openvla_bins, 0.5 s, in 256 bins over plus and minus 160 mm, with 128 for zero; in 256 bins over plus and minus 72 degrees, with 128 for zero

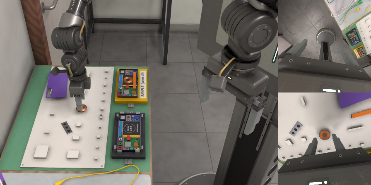R -224 36 1326, -1 74 67, 1 -67 74, 50. L 183 40 725, -1 74 67, -63 -52 57, 110. Base. Camera 957, 1 -74 -67

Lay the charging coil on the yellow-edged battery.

128 133 133 128 128 128 115 128 128 128 128 128 128 255 128 128 128
